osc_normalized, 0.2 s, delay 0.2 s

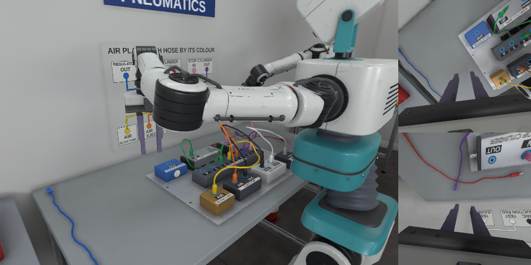R 583 -206 147, 59 -20 -79, 32 95 0, 36. L 418 421 171, 0 0 -100, -46 -89 0, 36. Base. Camera -167 799 462, 67 -66 -33, -70 -71 1

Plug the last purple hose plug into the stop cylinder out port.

[0.071, -0.155, -0.214, -0.073, -0.138, -0.107, 0.44, 0.000, 0.000, 0.000, 0.000, 0.000, 0.000, 0.44, 0.000, 0.000, 0.000]
